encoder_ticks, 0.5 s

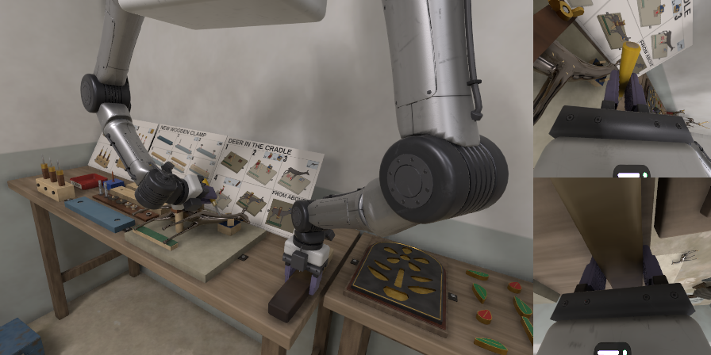R joints -13 22 -50 87 7 -63 51, 140 -140 24, -5 1 -100, 0 -100 -1, 53. L joints 2 40 -100 97 -75 -83 -9, 158 178 161, 93 -10 -35, 20 -68 71, 13. Torso joints 651. Base. Camera -399 -341 467, 82 48 -31, 52 -85 6
1898,2301,1476,3041,2125,1326,2623,53,2076,2498,906,3154,1194,1102,1946,13,651,0,0,2048

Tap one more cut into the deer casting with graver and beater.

1891,2311,1479,3076,2123,1303,2623,47,2073,2495,908,3147,1183,1077,1873,0,651,0,0,2048
